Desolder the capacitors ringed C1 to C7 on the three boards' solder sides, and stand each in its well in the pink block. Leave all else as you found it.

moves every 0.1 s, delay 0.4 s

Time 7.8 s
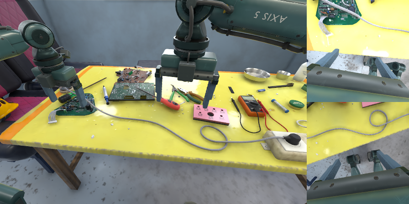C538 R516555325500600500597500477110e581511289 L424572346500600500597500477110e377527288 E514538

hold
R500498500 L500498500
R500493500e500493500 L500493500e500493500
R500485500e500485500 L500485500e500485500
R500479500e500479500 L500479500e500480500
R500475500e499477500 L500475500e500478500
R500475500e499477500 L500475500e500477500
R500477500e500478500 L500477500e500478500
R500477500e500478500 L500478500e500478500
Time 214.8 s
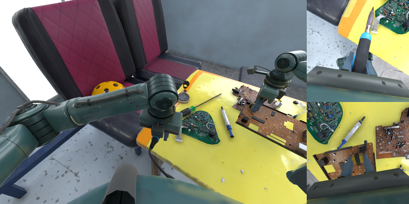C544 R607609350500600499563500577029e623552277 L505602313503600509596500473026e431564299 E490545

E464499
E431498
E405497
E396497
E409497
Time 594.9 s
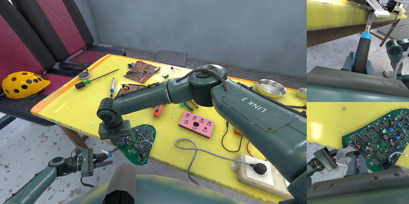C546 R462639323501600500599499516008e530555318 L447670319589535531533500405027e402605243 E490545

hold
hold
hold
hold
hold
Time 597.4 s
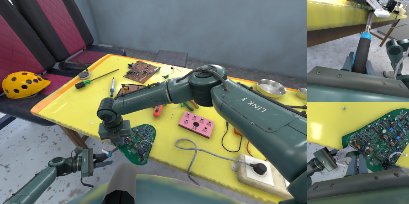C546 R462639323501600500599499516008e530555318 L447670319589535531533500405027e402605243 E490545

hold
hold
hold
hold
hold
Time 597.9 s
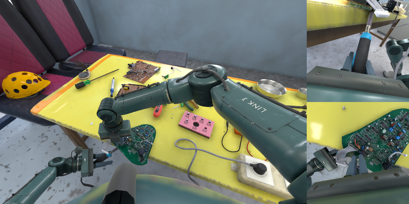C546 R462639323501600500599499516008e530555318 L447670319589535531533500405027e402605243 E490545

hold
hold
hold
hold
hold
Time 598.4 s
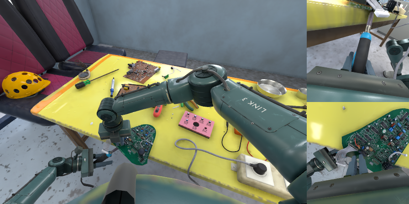C546 R462639323501600500599499516008e530555318 L447670319589534531533500405027e402605243 E490545

hold
hold
hold
hold
hold
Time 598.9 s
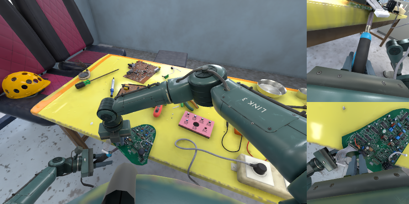C546 R462639323501600500599499516008e530555318 L447670319589534531533500405027e402605243 E490545

hold
hold
hold
hold
hold
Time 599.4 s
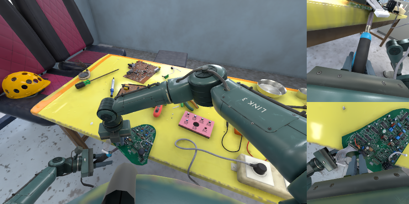C546 R462639323501600500599499516008e530555318 L447670319589534531533500405027e402605243 E490545

hold
hold
hold
hold
hold
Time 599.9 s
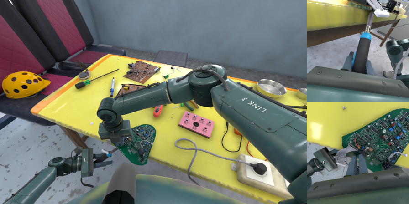C546 R462639323501600500599499516008e530555318 L447670319589534531533500405027e402605243 E490545

hold
hold
hold
hold
hold
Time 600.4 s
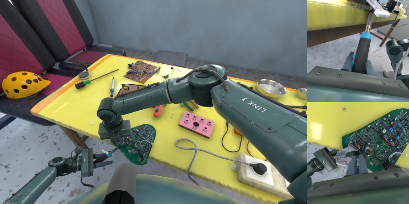C546 R462639323501600500599499516008e530555318 L447670319589534531533500405027e402605243 E490545

hold
hold
hold
hold
hold
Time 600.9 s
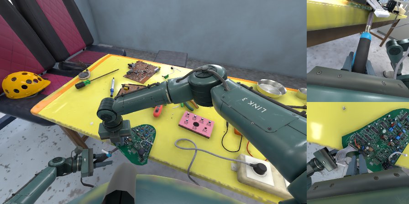C546 R462639323501600500599499516008e530555318 L447670319589534531533500405027e402605243 E490545

hold
hold
hold
hold
hold
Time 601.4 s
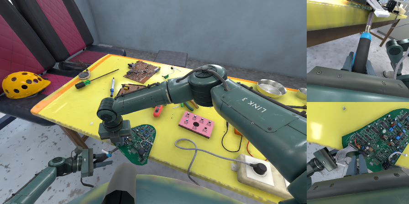C546 R462639323501600500599499516008e530555318 L447670319589534531533500405027e402605243 E490545

hold
hold
hold
hold
hold
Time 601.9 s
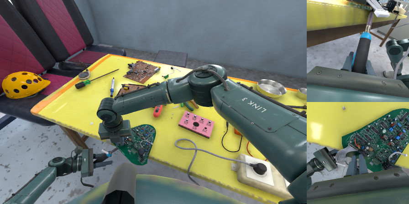C546 R462639323501600500599499516008e530555318 L447670319589534531533500405027e402605243 E490545

hold
hold
hold
hold
hold
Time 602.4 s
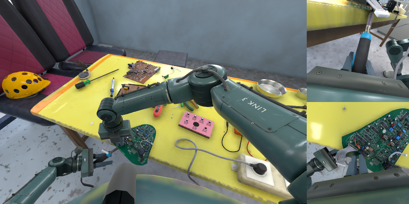C546 R462639323501600500599499516008e530555318 L447670319589534531533500405027e402605243 E490545

hold
hold
hold
hold
hold
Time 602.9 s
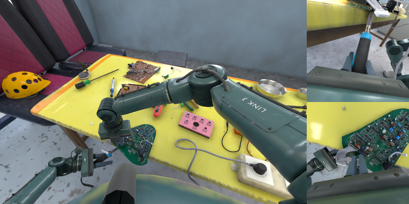C546 R462639323501600500599499516008e530555318 L447670319589534531533500405027e402605243 E490545

hold
hold
hold
hold
hold
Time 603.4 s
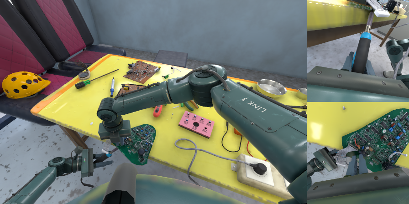C546 R462639323501600500599499516008e530555318 L447670319589534531533500405027e402605243 E490545

hold
hold
hold
hold
hold
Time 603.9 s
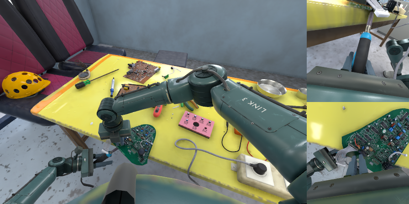C546 R462639323501600500599499516008e530555318 L447670319589534531533500405027e402605243 E490545

hold
hold
hold
hold
hold
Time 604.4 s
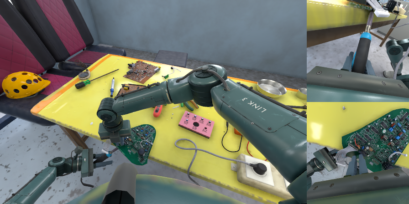C546 R462639323501600500599499516008e530555318 L447670319589534531533500405027e402605243 E490545

hold
hold
hold
hold
hold
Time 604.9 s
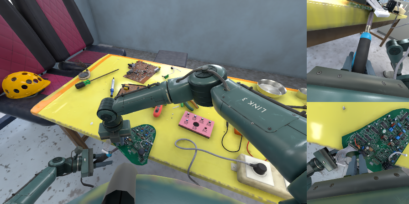C546 R462639323501600500599499516008e530555318 L447670319589534531533500405027e402605243 E490545

hold
hold
hold
hold
hold
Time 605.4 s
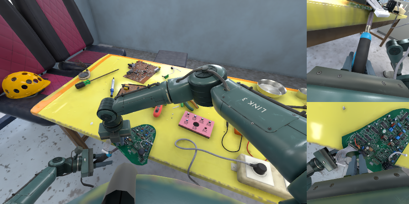C546 R462639323501600500599499516008e530555318 L447670319589534531533500405027e402605243 E490545

hold
hold
R500498500 L500501500
R500497500
R500497500 L500502500
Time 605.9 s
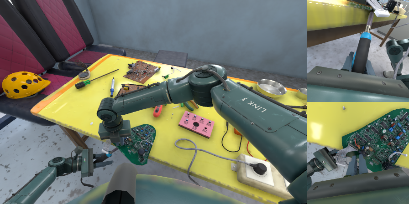C546 R462639323501600500599499516008e530555318 L447670319589534531533500405027e402605243 E490545

hold
hold
hold
hold
hold
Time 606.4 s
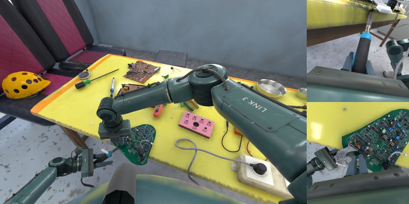C546 R462638322501600500599499516008e531554318 L447670319589534531533500406027e403606243 E490545

R500500500
R500501500
R500502500
hold
hold
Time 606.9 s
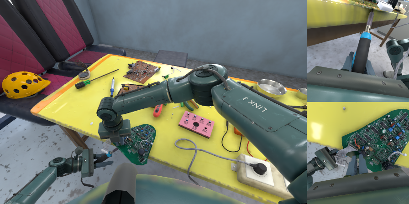C546 R462638323501600500599499516008e531554318 L447670319589534531533500405027e403606243 E490545

R500500500
hold
hold
hold
hold
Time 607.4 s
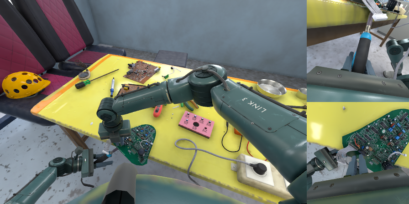C546 R462639323502600500599498516008e530555318 L447670319589534531533500405027e403606243 E490545

hold
hold
hold
hold
hold
